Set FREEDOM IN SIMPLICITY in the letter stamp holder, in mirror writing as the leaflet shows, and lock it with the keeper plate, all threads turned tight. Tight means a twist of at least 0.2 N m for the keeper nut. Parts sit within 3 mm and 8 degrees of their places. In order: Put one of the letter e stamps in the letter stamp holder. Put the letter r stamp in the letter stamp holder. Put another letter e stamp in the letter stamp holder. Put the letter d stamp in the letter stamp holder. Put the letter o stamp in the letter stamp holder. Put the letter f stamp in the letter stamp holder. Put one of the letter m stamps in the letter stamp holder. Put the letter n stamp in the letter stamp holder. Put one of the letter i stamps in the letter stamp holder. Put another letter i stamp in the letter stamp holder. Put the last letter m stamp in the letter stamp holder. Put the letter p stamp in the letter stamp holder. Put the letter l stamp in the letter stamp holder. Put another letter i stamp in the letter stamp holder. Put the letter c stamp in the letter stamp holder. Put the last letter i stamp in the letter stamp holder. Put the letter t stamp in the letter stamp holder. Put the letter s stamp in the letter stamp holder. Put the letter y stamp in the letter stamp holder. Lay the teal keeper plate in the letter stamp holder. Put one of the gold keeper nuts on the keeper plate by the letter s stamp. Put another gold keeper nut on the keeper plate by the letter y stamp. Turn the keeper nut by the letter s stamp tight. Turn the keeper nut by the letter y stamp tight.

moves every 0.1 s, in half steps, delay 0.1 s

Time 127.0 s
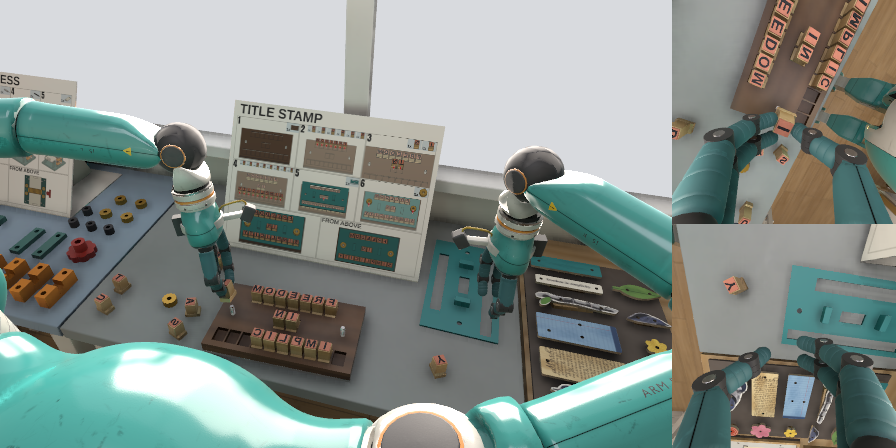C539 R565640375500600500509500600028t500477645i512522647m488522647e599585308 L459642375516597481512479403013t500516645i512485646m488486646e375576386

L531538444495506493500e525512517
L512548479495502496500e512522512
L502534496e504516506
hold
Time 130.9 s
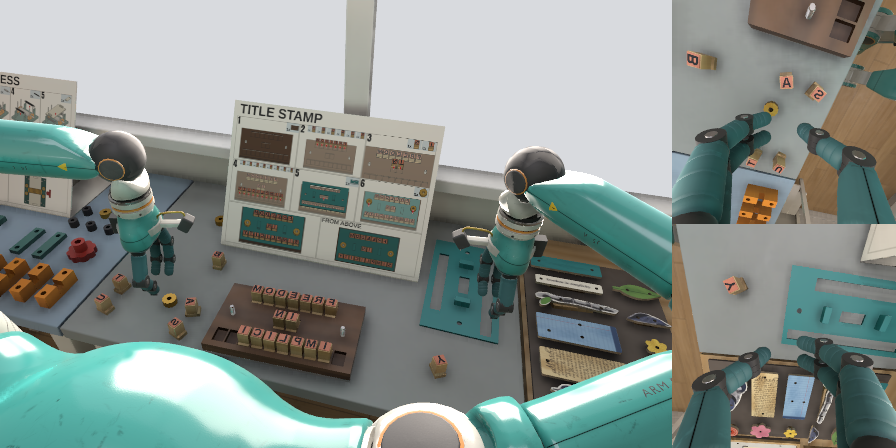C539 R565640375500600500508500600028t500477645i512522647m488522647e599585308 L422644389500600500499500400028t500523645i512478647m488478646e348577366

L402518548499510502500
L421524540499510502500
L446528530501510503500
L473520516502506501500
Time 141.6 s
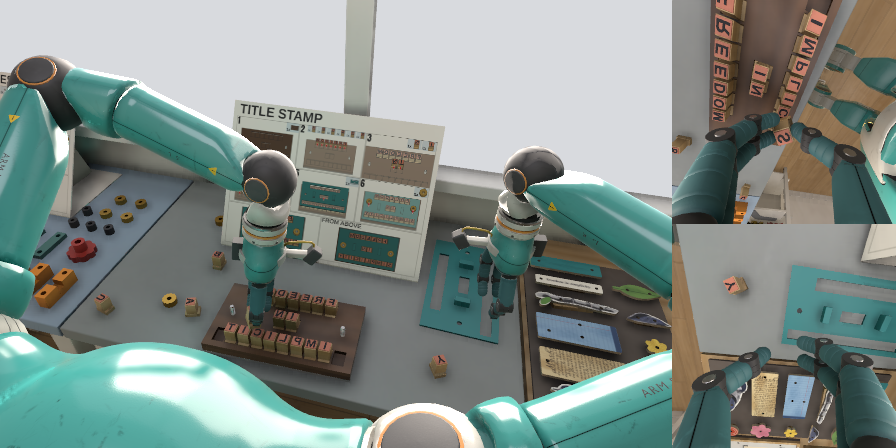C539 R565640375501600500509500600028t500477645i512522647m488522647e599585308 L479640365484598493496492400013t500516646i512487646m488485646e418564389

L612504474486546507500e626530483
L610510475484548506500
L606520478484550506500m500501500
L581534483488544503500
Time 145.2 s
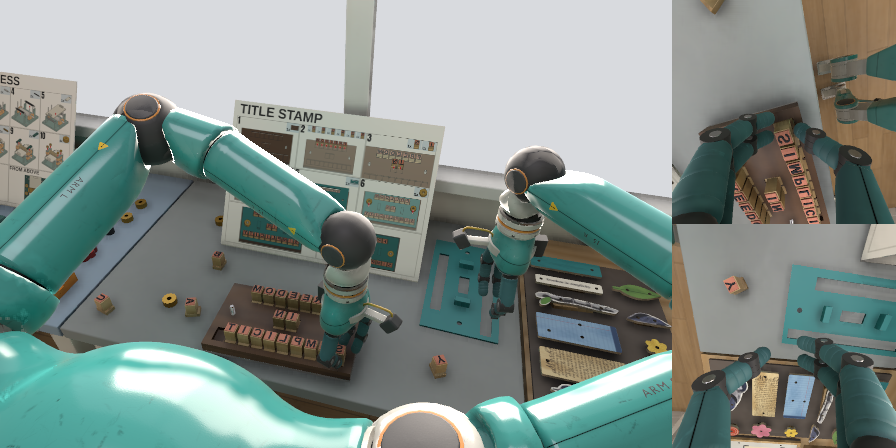C539 R566639375501600500510500599031t500475645i512523647m488523647e599585307 L506652357501600503447503415022t500520645i512481647m488481647e440574386

R576450448499524502500t500473500i500527500m500527500 L573458500498476499500
R588452442499522502500t500471500i500528500m500528500 L601480502498470499500
R591456439500522500500t500472500i500528500m500528500 L609494503498470499500
R591460439500522500500t500483500m500517500 L607504504498472499500e585522443
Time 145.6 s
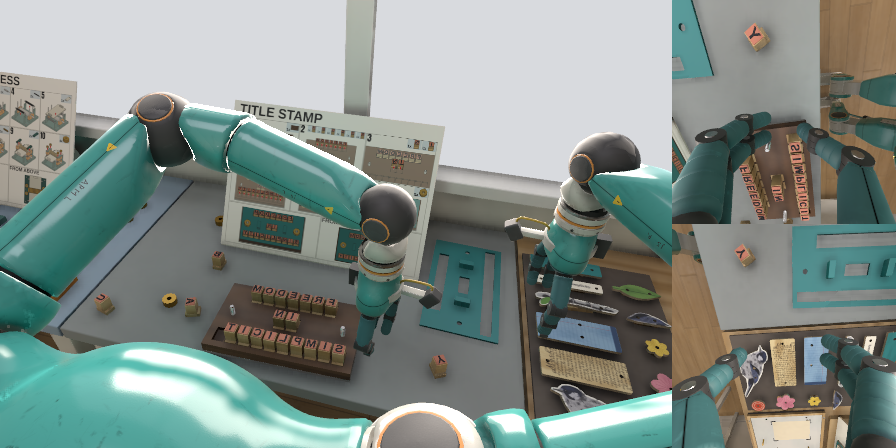C539 R584628363500600500529500596100t500440646i512557648m488557647e600580287 L523643357500600502464502407027t500523645i512478647m488478647e455574378

R591466439500522500500t500492500i500511499m500511499 L602514504498472499500
R581480446498522499500t500495499 L590524503500472500500
R565498458498524499500t500497500 L565534502500474500500
R539506474500518500500t500499500 L539530503501482498500
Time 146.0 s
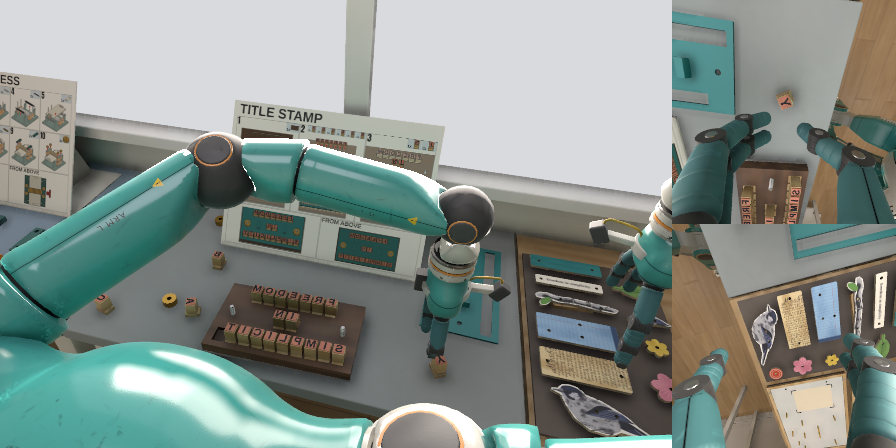C539 R601622351500600500543500590126t500427646i512573647m488572647e598578277 L542646358499600500482500402028t500523645i512478647m488478647e469579367

R516504490 L514516502501492498500
Rt500501500
hold
hold
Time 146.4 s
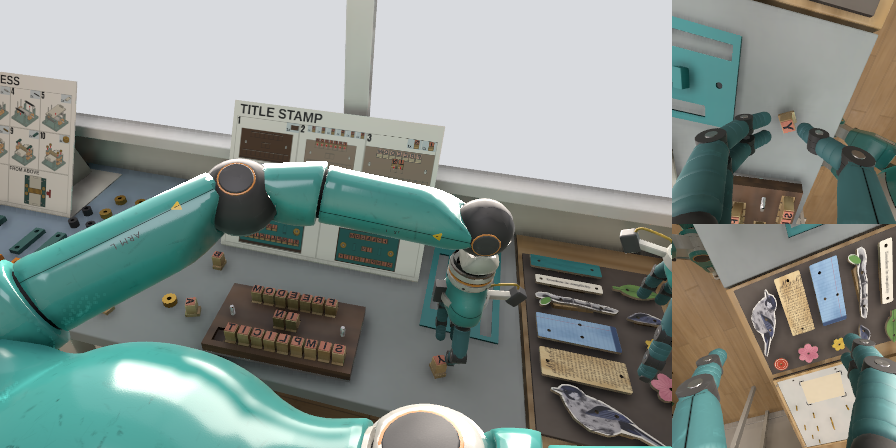C539 R606623348499600500550500587126t500426646i512573647m488573647e597577274 L547650358499600500491500400028t500523645i512478647m488478647e473584363

L496506494501500498500
L494514490
L495526493
L499536497i500501500m500502500
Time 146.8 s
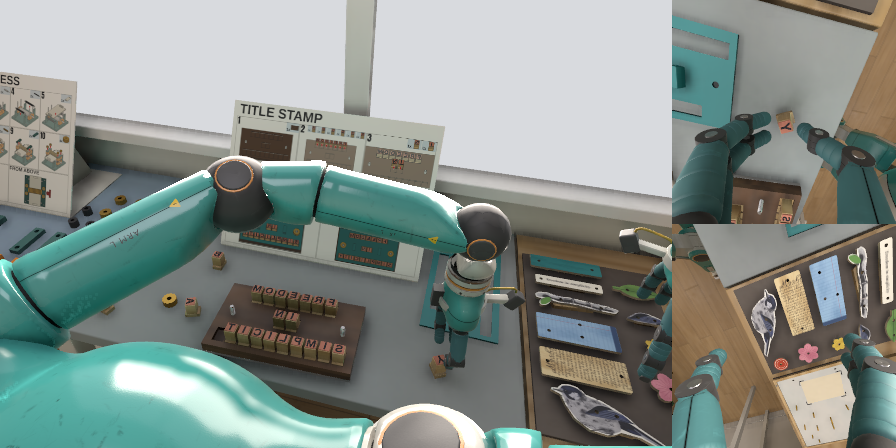C539 R606623348500600500550500587126t500426646i512573647m488573647e597577274 L546652357500600500491500400028t500523645i512478647m488478647e472584364

L501532498t500496499i500504499m500504499
L500520500t500499500i500501500m500501500
Lt500496499i500504499m500503499
L500502500t500500501i500500501m500499500
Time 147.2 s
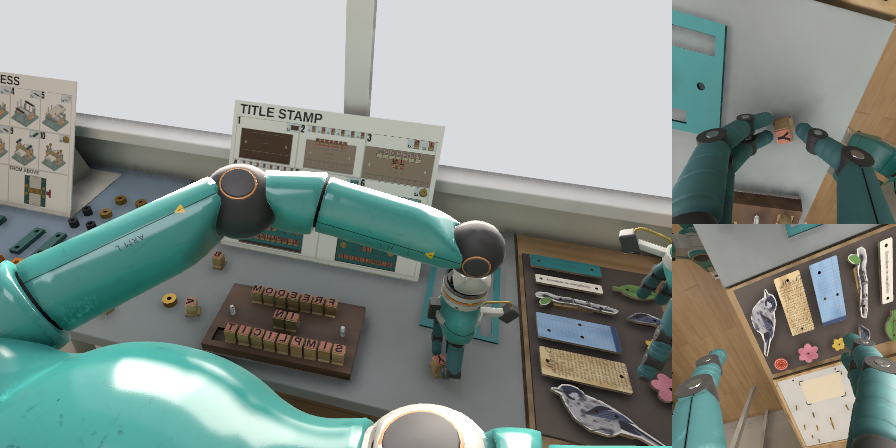C539 R606623348500600500550500587126t500426646i512573647m488573647e597577274 L546658356500600500491500400024t500521645i512480646m488481647e473587364

Lt500497500i500504500m500504500
Lt500496500i500504500
L500502500t500497499i500503499m500502499
Lt500488496i500509497m500509497
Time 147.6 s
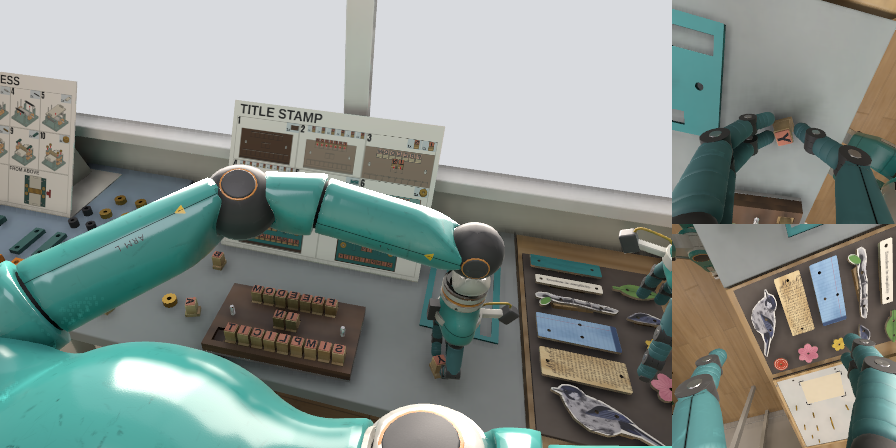C539 R606623348500600500550500587126t500426646i512573647m488573647e597577274 L546658356500600500491500400019t500519645i512483647m488483647e473587364

Lt500498499i500502499m500503499
Lt500492497i500507498m500508498
Lt500487494i500510496m500514495
Lm500513495
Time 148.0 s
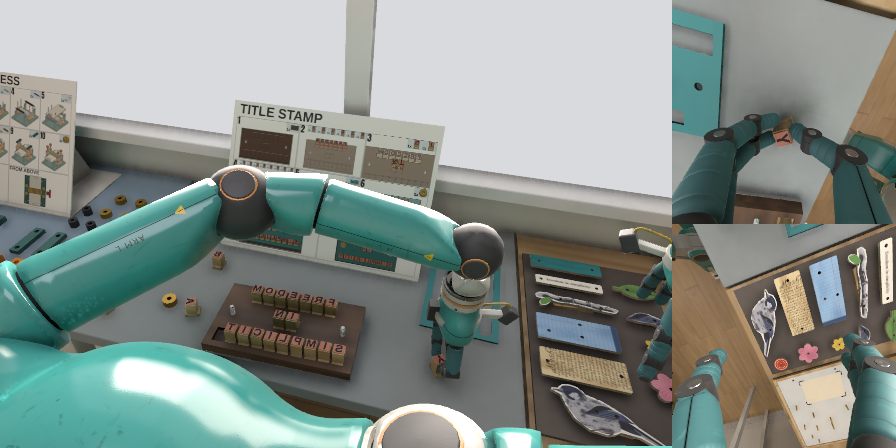C539 R606623348500600500550500587126t500426646i512573647m488573647e597577274 L546658356500600500491500400009t500514644i512489645m488485646e473587364

Lt500489496i500506498
Lt500493498i500500501m500511497
Lt500496499i500497502m500510497
L500496500t500499500i500494503m500508498
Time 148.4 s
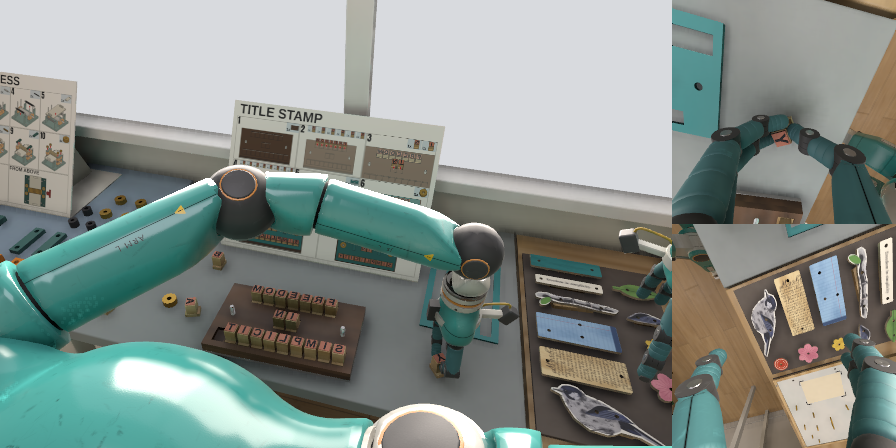C539 R606623348500600500550500587126t500426646i512573647m488573647e597577274 L546658356500600500491500400004t500512643i512496642m488484646e473587364

L497470501498490499500t500500501i500494502m500506498
L490446502498478499500t500501500i500494502m500505498
L469446505497458496500t500501500m500503499
L446458507494442495500i500496501
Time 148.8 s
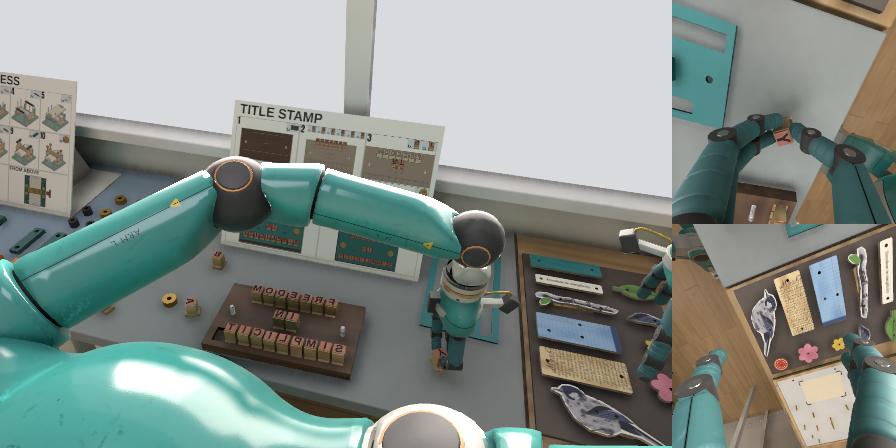C539 R606623348500600500550500587126t500426646i512573647m488573647e597577274 L545651357501600500503500400010t500515645i512490645m488485646e468580368

L430468513491434496500m500502500e431448551
L420476515490432497500t500498499i500499500m500503499e422446547
L413482511491434500500t500496499i500501500m500504499
L410484512488434501500i500502500
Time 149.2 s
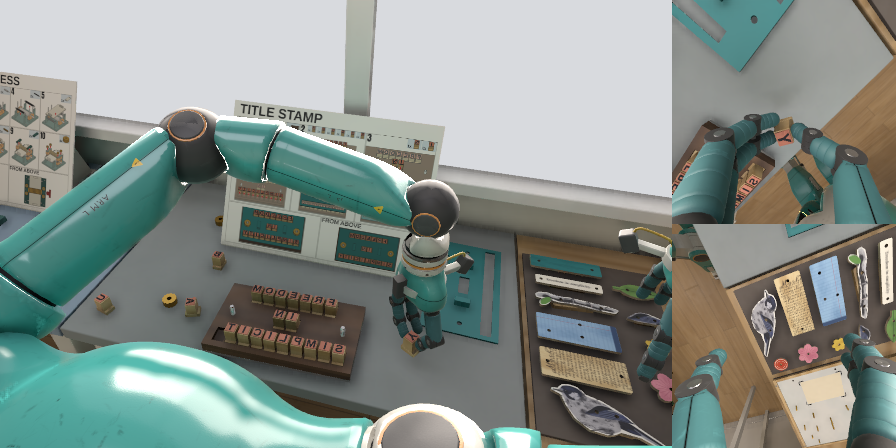C539 R606623348500600500550500587126t500426646i512573647m488573647e597577274 L529644359506600495550493414012t500516645i512487646m488485646e451569378

L406488515488434501500t500496499
L405488517488434501500m500505498
L405490514488434503500t500498499
L403494513488434503500t500499500m500504499e402466511
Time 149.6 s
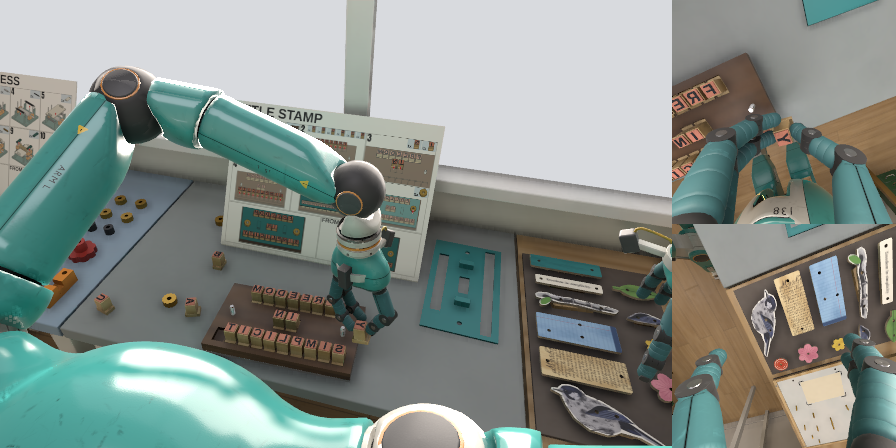C539 R606623348500600500550500587126t500426646i512573647m488573647e597577274 L508641362509599491585488450010t500515645i512489646m488485646e430562385

L402496515488434503500i500499500m500503499
L402496515487434505500t500499500
L404498516486434507500t500499500i500498501m500502500
L406498515486436507500e401486488
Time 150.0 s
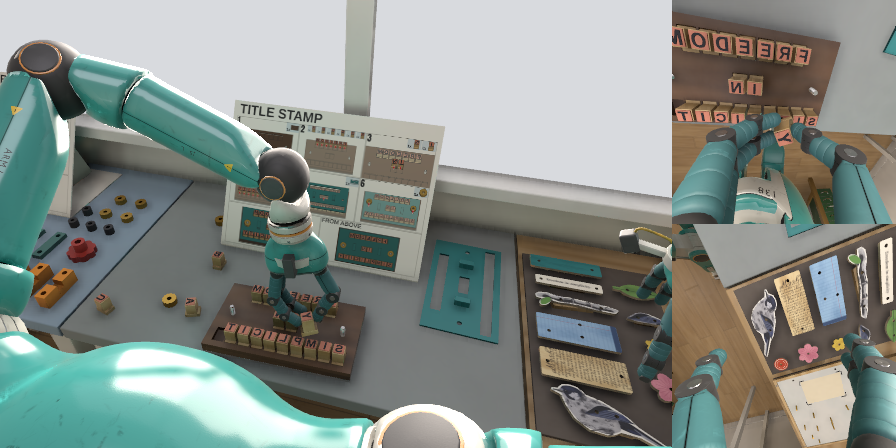C539 R606623348500600500550500587126t500426646i512573647m488573647e597577274 L486640365512598487599487499012t500516645i512488646m488485646e407557385

L407502513484436506500t500499500e402490482
L409504514483436507500i500499500m500502499
L413506514483436507500t500500499e405516481
L421508513484436510500e408526483
